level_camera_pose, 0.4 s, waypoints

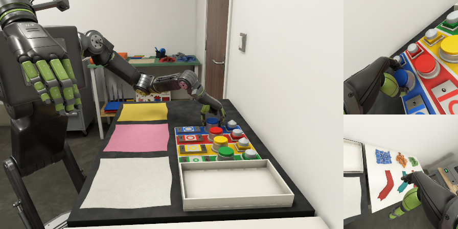R -219 144 440, 0 100 0, 77 0 -64, 96, tips 15 -12 123, 21 106 124, 4 106 125, -13 107 122, -28 104 102. L 169 448 969, 2 100 1, -100 2 -4, 49, tips 15 -14 124, 24 -78 125, 6 -77 125, -10 -43 56, -22 -42 51. Base. Camera 494, -1 38 92, 100 2 0
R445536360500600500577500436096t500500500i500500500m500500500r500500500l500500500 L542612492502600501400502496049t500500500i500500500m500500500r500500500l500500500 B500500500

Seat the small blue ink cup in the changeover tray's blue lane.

L542613492502600501400502496034t502477496i499512498m500511497
